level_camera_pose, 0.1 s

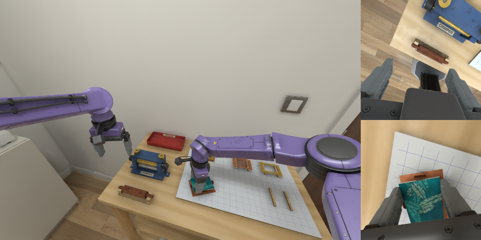R 72 569 353, -5 99 -9, -19 8 98, 65. L -249 376 362, 0 100 0, 100 0 6, 94. Base. Camera 1471, 0 54 84, 100 0 0
R518642338495599491481508598065 L438594341500600500600500506094 B500500500

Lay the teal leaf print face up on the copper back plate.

R518644338496600491481508598062
